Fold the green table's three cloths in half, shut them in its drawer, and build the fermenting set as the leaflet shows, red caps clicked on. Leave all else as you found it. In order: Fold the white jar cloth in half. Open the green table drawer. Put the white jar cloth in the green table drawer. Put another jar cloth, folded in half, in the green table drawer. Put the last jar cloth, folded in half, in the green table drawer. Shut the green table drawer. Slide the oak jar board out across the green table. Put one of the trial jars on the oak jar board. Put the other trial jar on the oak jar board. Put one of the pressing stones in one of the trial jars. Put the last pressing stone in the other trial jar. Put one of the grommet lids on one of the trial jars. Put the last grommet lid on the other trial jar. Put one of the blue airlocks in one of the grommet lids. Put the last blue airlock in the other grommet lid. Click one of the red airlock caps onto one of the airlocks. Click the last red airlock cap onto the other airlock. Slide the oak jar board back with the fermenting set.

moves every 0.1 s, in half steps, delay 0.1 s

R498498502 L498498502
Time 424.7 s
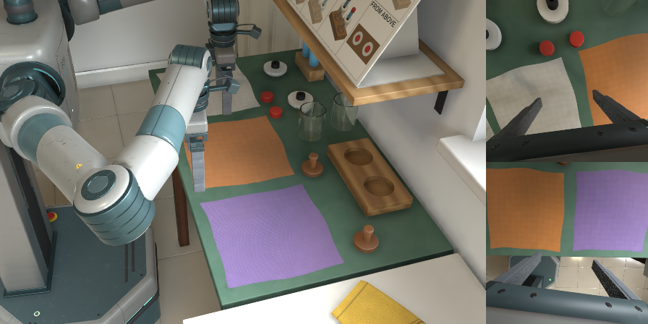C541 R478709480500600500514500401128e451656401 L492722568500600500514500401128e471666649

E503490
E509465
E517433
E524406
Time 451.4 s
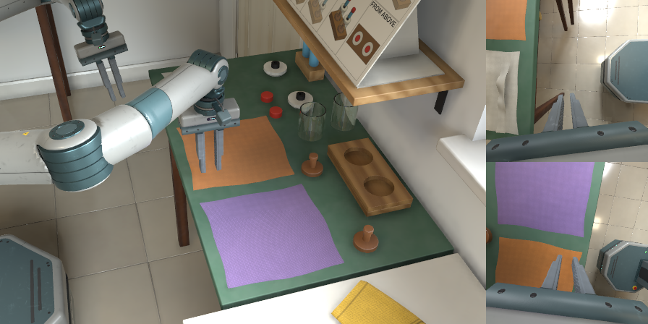C541 R485719492500600500404500474025e432651425 L419727573522597487412514454016e358677651

L546520423474470466500
L544520423476470466504
L544520423476470466500
L545518425476470468504
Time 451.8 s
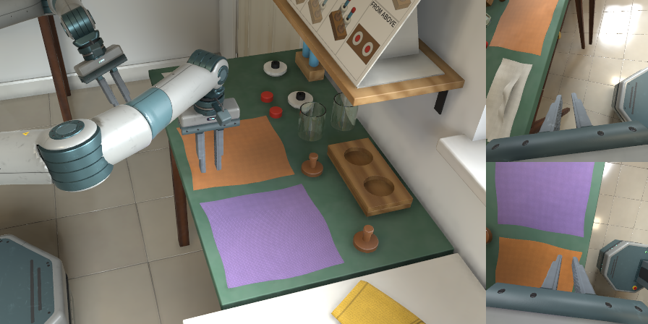C541 R485719492500600500404500474025e432651425 L426731561541589480425521437024e360686649

L543518425474470468500e527572462
L545518427476470468504
L543518427476470466500
L542516429476470466504
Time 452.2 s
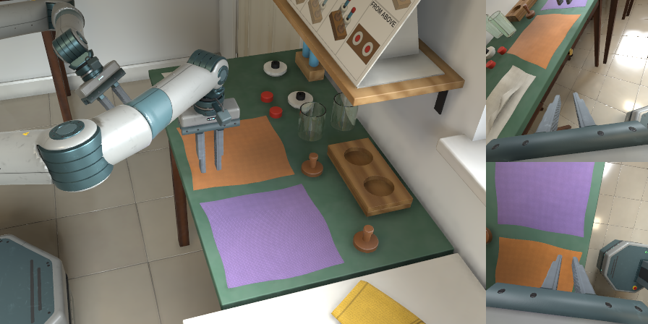C541 R485719492500600500404500474025e432651425 L434734550559577477440523423032e365696643

L542516429476470466500
L542516431474470466504
L542516431476470466500
L541516433476470466504
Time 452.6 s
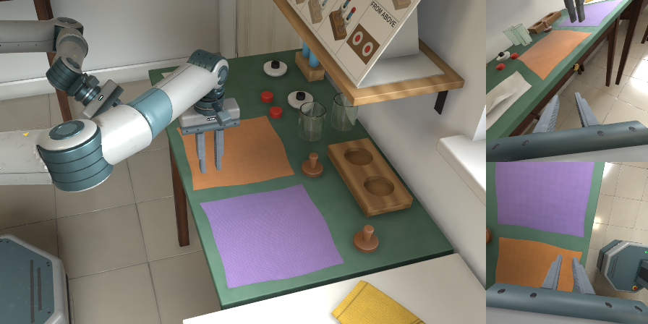C541 R485719492500600500404500474025e432651425 L441737538575562479458521412040e370712632

L541516433476470466500e510602403
L539516432476470466504e505598400
L539516434476470466500e502594395
L539516434476468466504e497590389
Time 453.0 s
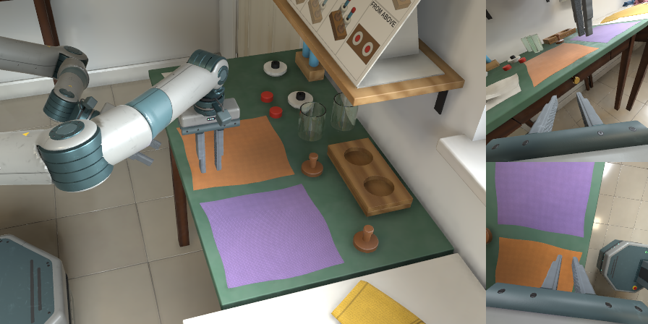C541 R485719492500600500404500474025e432651425 L449741526589543487479513403048e372732613

L538516436476468466500e494584386
L536516437477470469500
L523512454484480477500
hold
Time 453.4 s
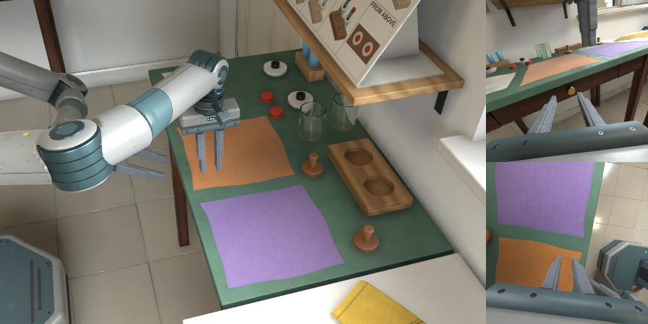C541 R485719492500600500404500474025e432651425 L455743517596528497496504400052e372742600

hold
hold
hold
hold
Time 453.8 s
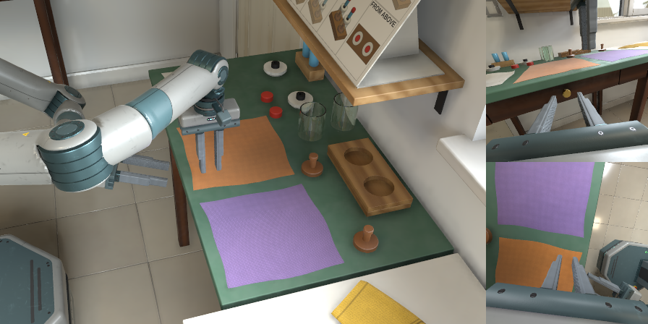C541 R485719492500600500404500474025e432651425 L457744514597523500500500400052e371746594

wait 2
L499498504
hold
L499498504
hold
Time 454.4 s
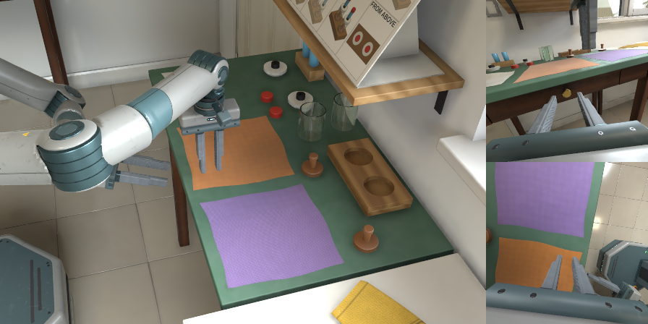C541 R485719492500600500404500474025e432651425 L457744514597523500500500400052e371746594

hold
L512504501500498500497
L526508503
L537510502
L541512503500500500497
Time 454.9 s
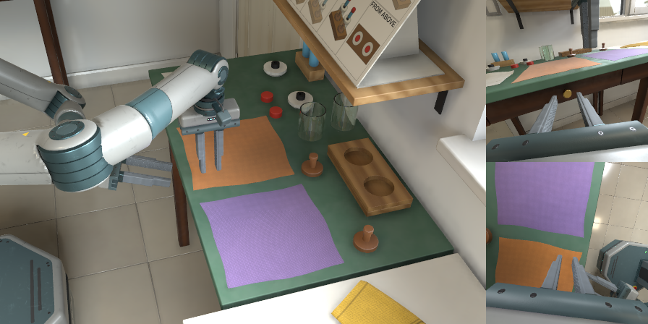C541 R485719492500600500404500474025e432651425 L459745514597523501501500400049e371746594

L541512501e513488499
L541512501e513488497
L541512501e513488497
L539510502e512490495
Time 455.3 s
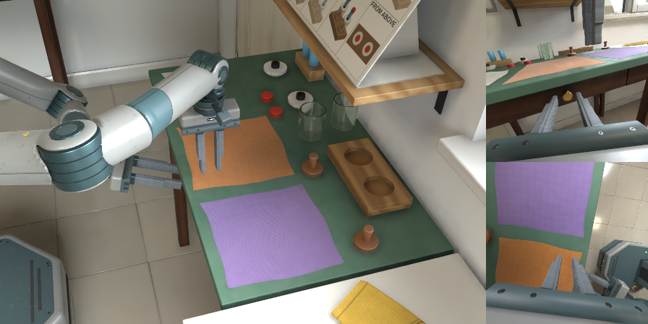C541 R485719492500600500404500474025e432651425 L466747514597523501501500400046e373744593

L529508502
L516504502500500500497
L504500501500502500497
L499498502500500500460
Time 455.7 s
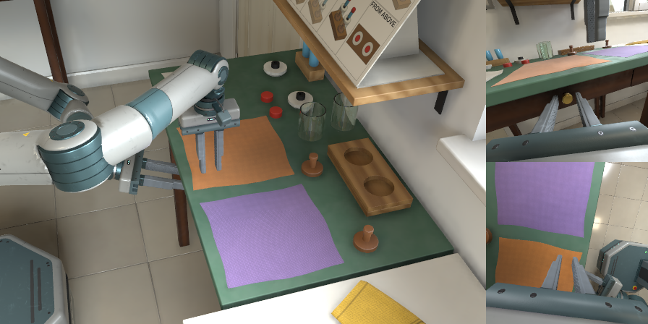C541 R485719492500600500404500474025e432651425 L471749515597523501501500400043e374743592

L498498501500500500460
L499498502500500500490
L499498502500500500490
L499498502500500500490
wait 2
L488498499
L474498495
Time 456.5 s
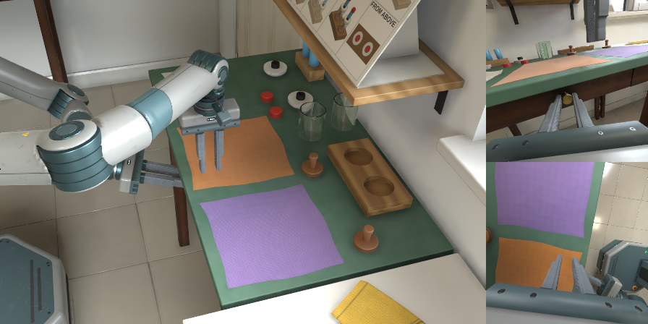C541 R485719492500600500404500474025e432651425 L471749514597523501501500400027e374743592

L455498490
L438498485e484518498
L430498483e483520495
L426498482e483520495
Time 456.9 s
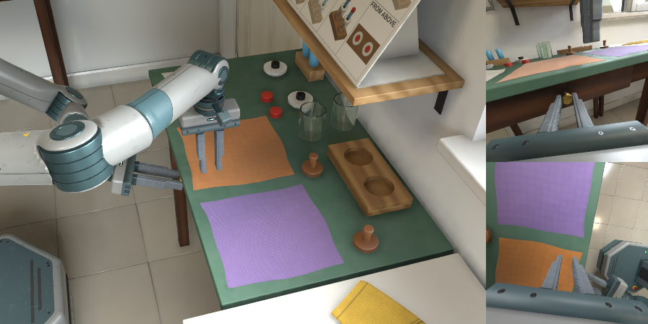C541 R485719492500600500404500474025e432651425 L465749513597523501501500400027e372745592

L428498482e481522493
L426498482e480524490
L428498482e480524488
L426498482e478524488
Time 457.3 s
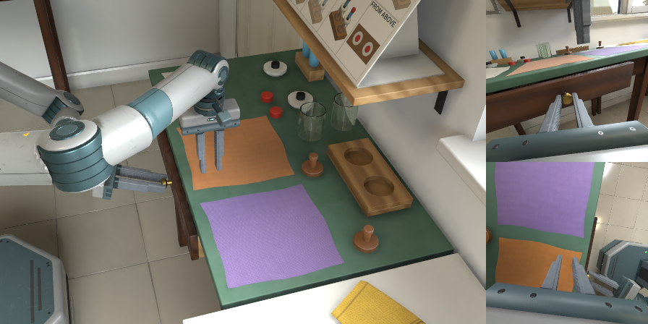C541 R485719492500600500404500474025e432651425 L454749510597523501501500400027e370748591

L428498482e479522486
L426498482e479522486
L428498482e480524484
L430498483e481522485
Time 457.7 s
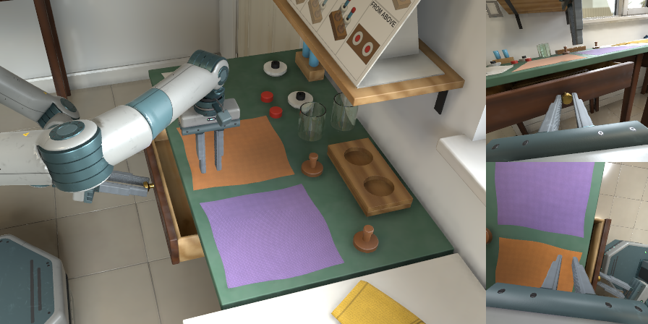C541 R485719492500600500404500474025e432651425 L443749507597523501501500400027e366752588

L449498488
hold
L486498498
hold
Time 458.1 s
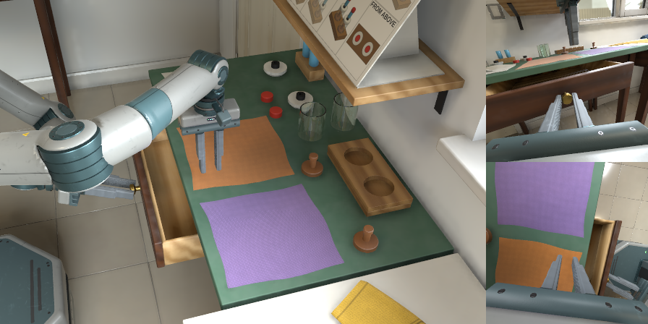C541 R485719492500600500404500474025e432651425 L436749505597523501501500400027e364755586

hold
hold
L480498497
L467498493
L453498489
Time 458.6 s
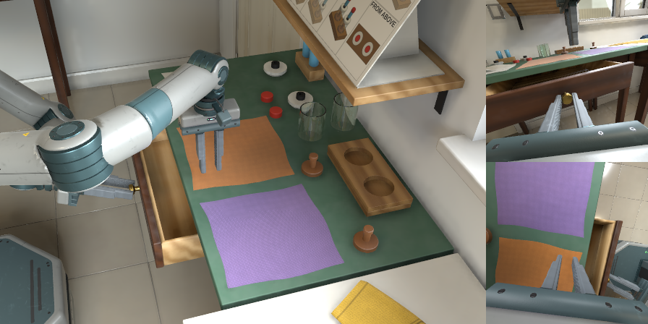C541 R485719492500600500404500474025e432651425 L435749504597523501501500400027e364755585

L449498488e485514488
L447498488e487514486
L447498488
L447498488e468528481
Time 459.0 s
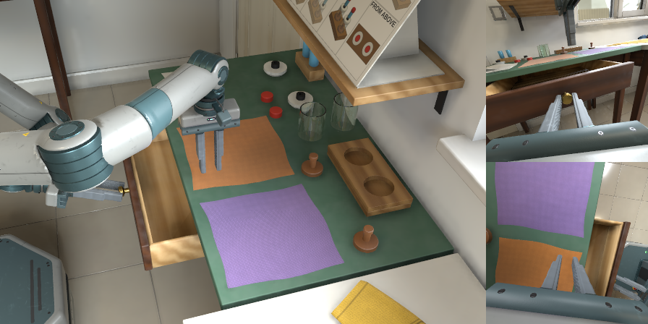C541 R485719492500600500404500474025e432651425 L428749502597523501501500400027e361758583

L449498488e454536479
L461498491e459532484
hold
hold
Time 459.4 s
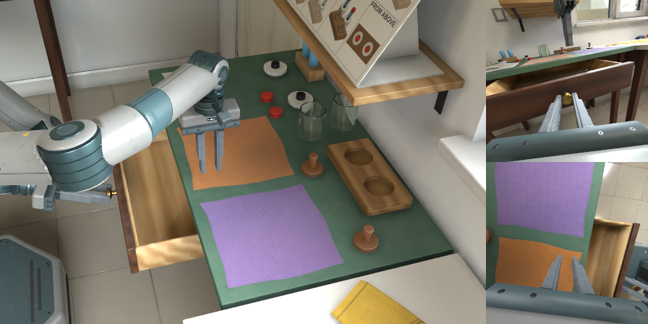C541 R485719492500600500404500474025e432651425 L420749500597523501501500400027e355763579

hold
hold
L484498498e486510498
L474498495e474518491
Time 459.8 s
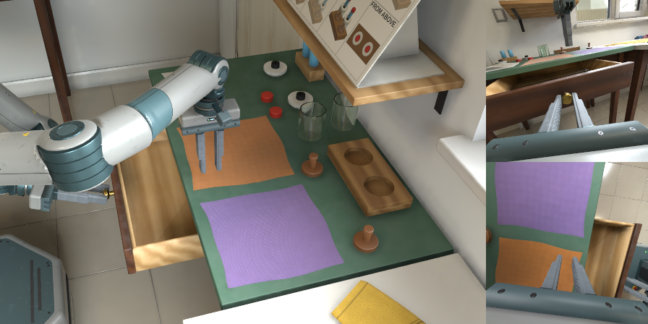C541 R485719492500600500404500474025e432651425 L420749500597523501501500400027e354764579

L465498492e462524486
L463498492e457528484
L461498491e455528483
L462498494e457526484
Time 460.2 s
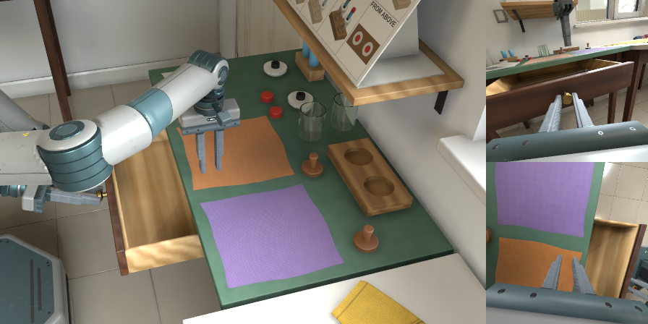C541 R485719492500600500404500474025e432651425 L415749499597523501501501400027e350767576

L472498496e468518489
L482498499
hold
hold
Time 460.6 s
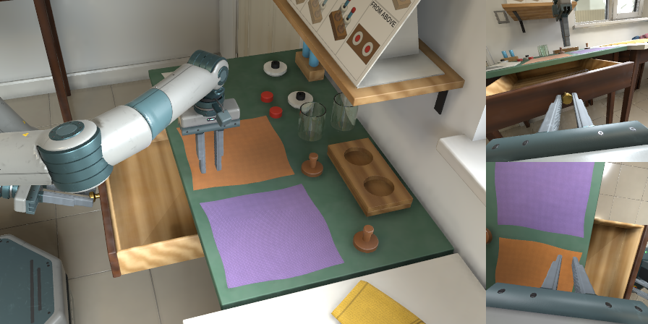C541 R485719492500600500404500474025e432651425 L411749498597523501501501400027e344770574

hold
L484498498e475512493
L472498495e452522485
L465498492e451524482
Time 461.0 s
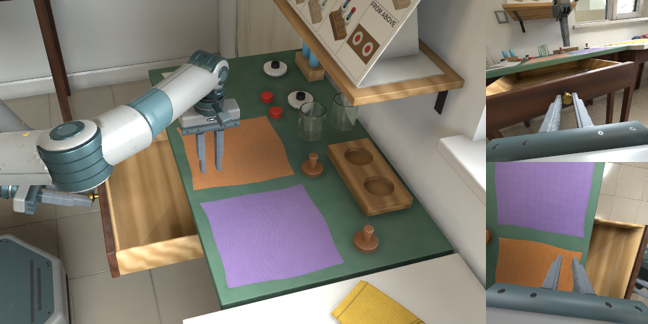C541 R485719492500600500404500474025e432651425 L410749498597523501501501400027e341772572

Le466516489
hold
L491498502
hold
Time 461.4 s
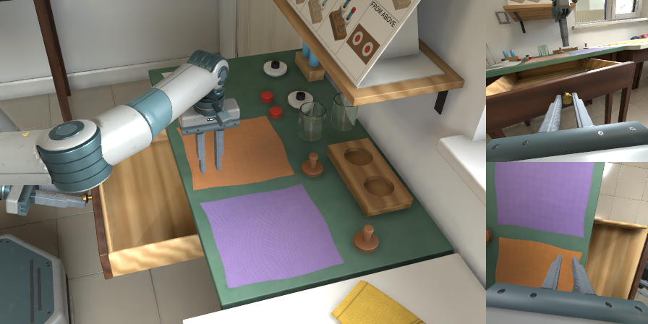C541 R485719492500600500404500474025e432651425 L407749497597523501501501400027e337773571

hold
hold
hold
L496498501498500499523
hold
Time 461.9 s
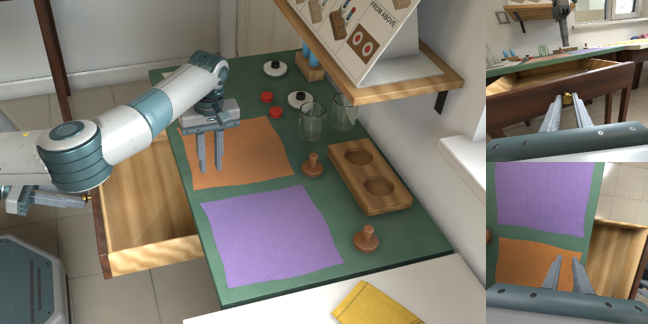C541 R485719492500600500404500474025e432651425 L407749497597523501501501400029e337774570

L498498501
hold
hold
hold
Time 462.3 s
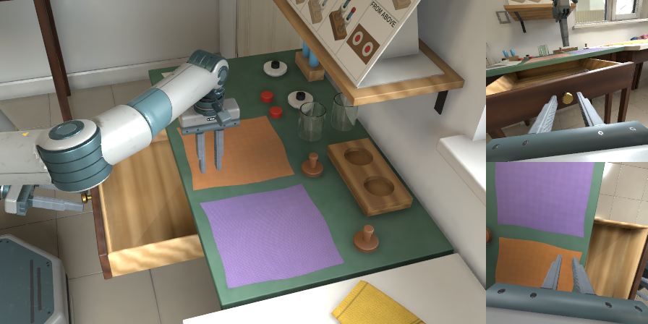C541 R485719492500600500404500474025e432651425 L406749497597523501501500400050e336774571

hold
R498494501 L498494501
R498482501e501486504 L498482501e503484503
R498464501e501470504 L498464499e504466501
R498444501e501452504 L498446499e504450499
R498496501e503494503 L498498501e491484510
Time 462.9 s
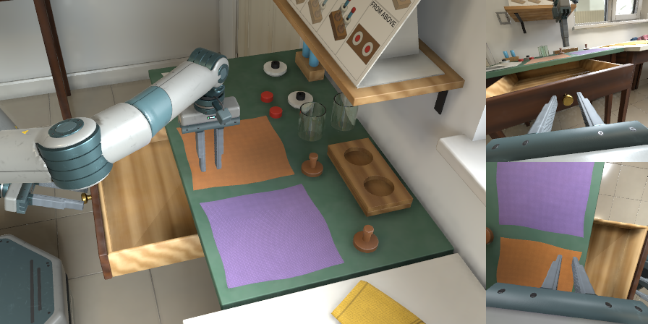C541 R485716492500600500404500474025e432647425 L407745497597523501501500400050e337770570

Re501518504 Le499516502
hold
hold
hold
